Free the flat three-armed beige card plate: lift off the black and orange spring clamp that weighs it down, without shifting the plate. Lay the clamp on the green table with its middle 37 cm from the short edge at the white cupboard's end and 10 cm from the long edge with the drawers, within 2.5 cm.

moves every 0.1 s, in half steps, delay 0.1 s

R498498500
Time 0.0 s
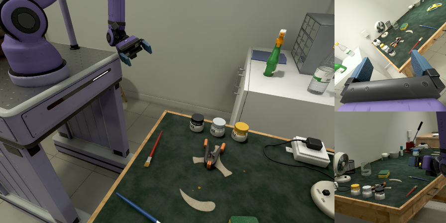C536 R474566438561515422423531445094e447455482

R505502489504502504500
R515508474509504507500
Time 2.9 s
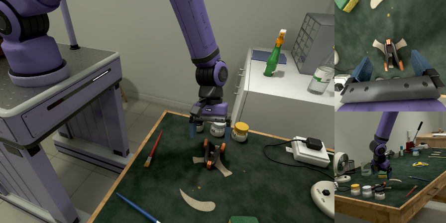C536 R535604358502591459409519537094e481468387

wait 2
R496496504
hold
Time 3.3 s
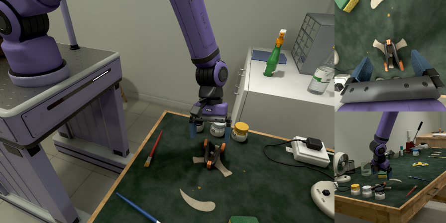C536 R535604358502591459409519537094e481468387

R498496502
hold
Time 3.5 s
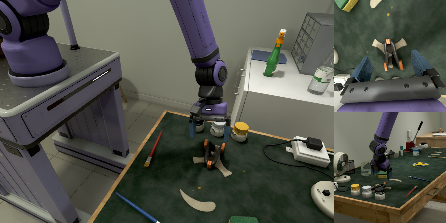C536 R535604358502591459409519537094e481468388

hold
R501516494498502500488
R502536486498502500474
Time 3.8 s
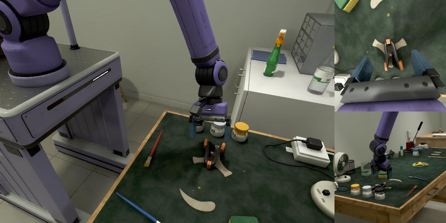C536 R535604358502591459409519537094e481468388

R504548481
R506548481500500498491
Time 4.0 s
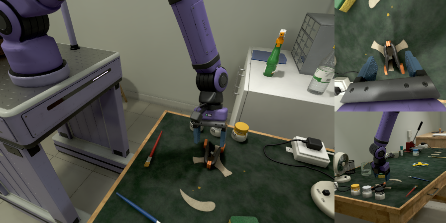C536 R535609356502591458409519537068e483472388

R505546489
R506540495
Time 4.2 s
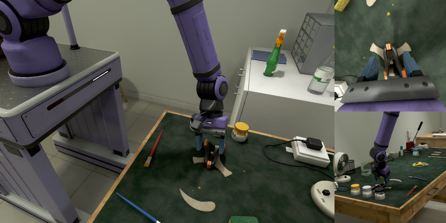C536 R536615354502591458409519537060e485477387

R504530498
R504520500
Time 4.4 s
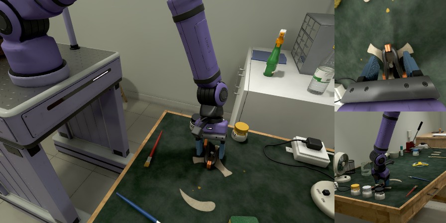C536 R537619354502591458409519537060e487481387

R502508500
R498502500
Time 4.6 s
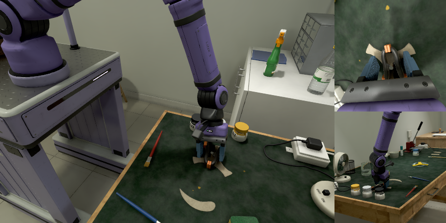C536 R537621354502591458409519537060e488483387

hold
hold
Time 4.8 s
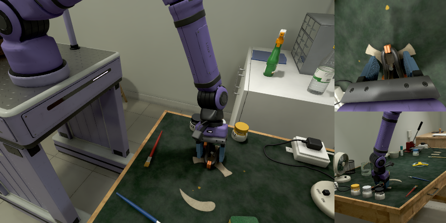C536 R537622354502591458409520537060e488484387

R498496502500500500460
R498496502500500500460
